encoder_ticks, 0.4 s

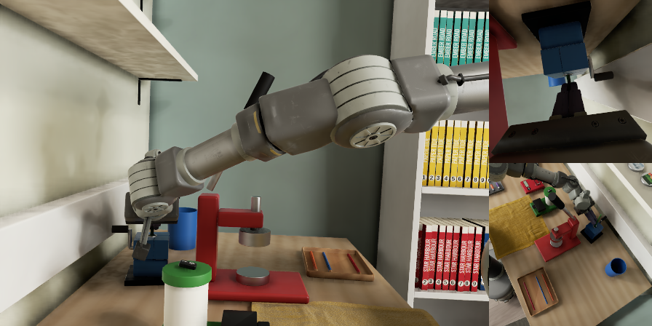R joints -50 96 -59 42 -5 44 99, 740 218 124, 69 -56 -46, 63 78 0, 5. Torso joints 272. Camera 88 739 309, 62 -78 -7, -78 -62 4
1483,3144,1375,2529,1987,2546,3169,5,272

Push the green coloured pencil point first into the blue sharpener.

1483,3143,1378,2532,1989,2542,3168,38,272
